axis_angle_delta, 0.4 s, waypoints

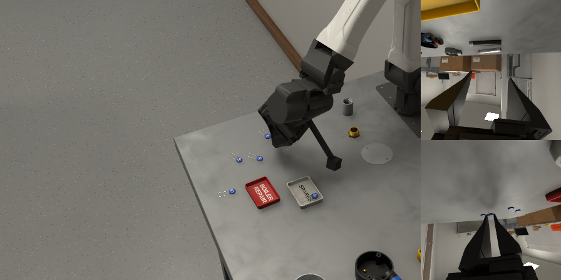R 374 -301 23, 43 -58 -69, 80 60 -1, 13. L 285 315 137, 82 -19 -55, 32 94 14, 75. Camera 685 635 960, -13 -73 -67, -94 30 -14

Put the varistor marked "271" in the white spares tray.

right position: 0.6 7.2 3.1; rotation: -0.11 -0.17 0.98 18.4; gripper: 1.1
left position: 0.0 0.0 0.0
